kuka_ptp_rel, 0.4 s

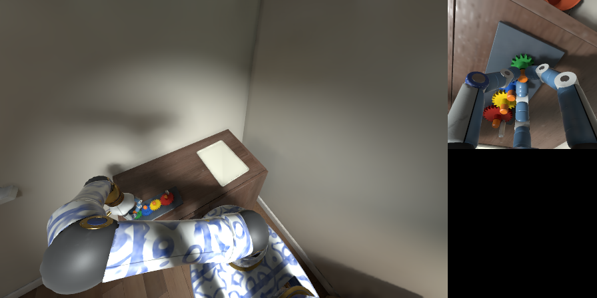R joints -78 53 -50 97 47 53 15, 416 340 58, 2 -1 -100, 100 -9 2, 9, tips 0 -12 145, 11 6 145, -11 6 145. Torso joints 533. Base. Camera 7 111 755, 57 -34 -75, -51 -86 0

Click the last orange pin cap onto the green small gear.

PTP_REL {A1 0.48, A2 0.78, A3 0.75, A4 -0.19, A5 0.48, A6 -0.67, A7 -0.19}
GRIP(0.0)
